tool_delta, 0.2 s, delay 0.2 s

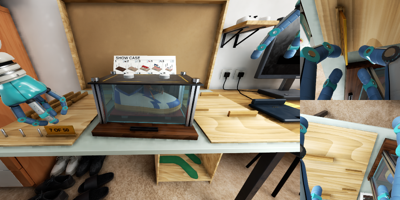R 308 -8 217, 1 100 1, -82 0 57, 126, tips 0 -73 123, 73 0 123, 0 72 124, -73 0 123. L -297 167 265, 21 95 24, -70 -2 71, 36, tips 0 25 123, 25 0 123, 0 -25 123, -24 0 123. Base. Head -5 23. Camera 255, 0 39 92, 100 0 0

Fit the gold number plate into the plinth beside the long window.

R500500500t500500500i499500500m500500500r501500500 L506500516500500500501t500500500i500500500m500501500r501500500 B500500500
